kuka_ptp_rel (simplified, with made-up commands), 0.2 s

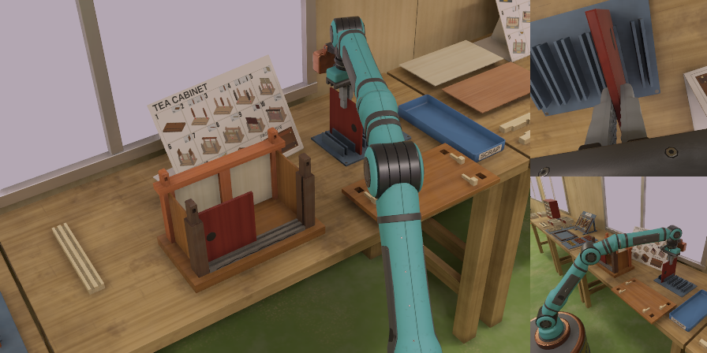R joints 17 34 53 0 93 -26, 941 -272 952, 0 0 -100, -15 99 0, 6. Base. Camera -668 596 2042, 75 -28 -59, -38 -92 -5

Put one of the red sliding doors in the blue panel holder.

PTP_REL {A1 0.02, A2 0.05, A3 -0.08, A4 0.03, A5 0.12, A6 -0.02}
GRIP(24.4)
